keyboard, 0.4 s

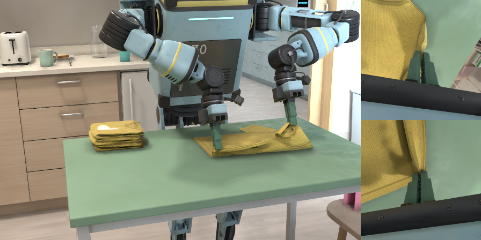R 102 434 1292, 9 93 -36, 26 -37 -89, 3. L 340 381 1350, 10 93 -35, 26 -37 -89, 4. Base. Camera 469, -1 26 97, 100 2 0

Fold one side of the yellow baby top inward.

R> a3 w10 k6 l2 x3 L> a11 f7 w38 k6 l2 z2
